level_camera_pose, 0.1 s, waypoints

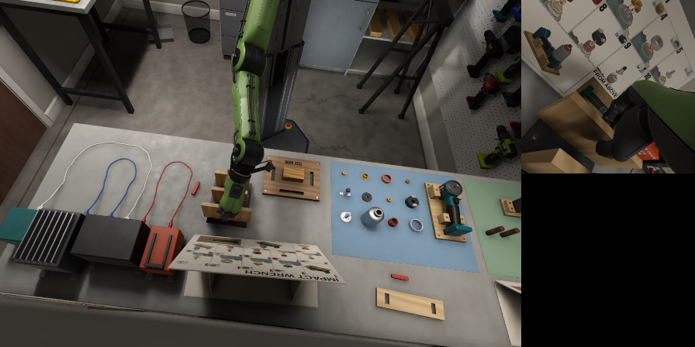R -46 834 311, -33 94 4, -11 0 -99, 15, tips 15 30 125, 24 59 126, 6 61 125, -10 40 66. Base. Camera 940, 7 88 47, 100 -7 0
R489709328467594504489500401015t500500500i500500500m500500500r500500500 B500500500

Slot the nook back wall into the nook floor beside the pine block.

R488708328467594504489500401000t500503499i500496499m500491499r500500501
